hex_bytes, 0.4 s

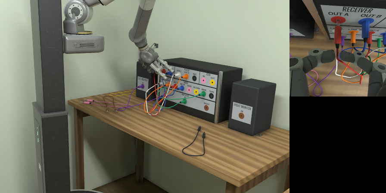R 78 376 1904, 41 84 36, 66 0 -75, 8, tips 0 -17 157, 30 124 157, 0 14 160, -30 121 161. Camera 599, 1 27 96, 100 -3 0

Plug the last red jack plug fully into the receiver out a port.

800800800800800800FFF8008258008008008008007CC801800800800
